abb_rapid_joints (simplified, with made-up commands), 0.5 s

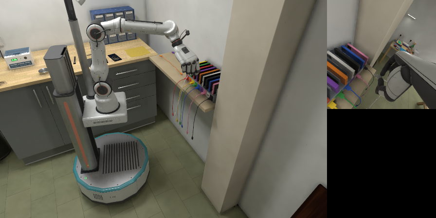R joints 5 -2 99 -54 70 54, 609 -147 1078, 14 2 -99, 42 -91 4, 1, tips 25 50 155, 26 81 157, 9 64 89, -15 61 80, -31 59 72. Torso joints 392. Base. Camera 241 -1273 1728, 13 78 -61, 98 -18 -1
MoveAbsJ [5.4,-2.1,98.7,-53.9,70.4,54.4], v10, fine, tool0;
g_MoveTo 1.4;
Set_thumb [24.6,49.6,154.7];
Set_index [25.7,80.9,156.6];
Set_middle [9.5,63.7,89.3];
Set_ring [-14.6,60.7,79.6];
Set_little [-31.2,59.4,71.9];
Set_torso [391.6];
Set_base [0.0,0.0,0.0];

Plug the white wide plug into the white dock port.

MoveAbsJ [8.9,6.7,101.3,-55.0,57.9,65.4], v300, fine, tool0;
g_MoveTo 0.5;
Set_thumb [25.2,58.5,150.6];
Set_index [27.0,72.9,152.5];
Set_middle [9.5,63.8,89.4];
Set_ring [-14.8,61.1,79.3];
Set_little [-30.6,59.4,71.8];
Set_base [0.1,0.1,0.0];
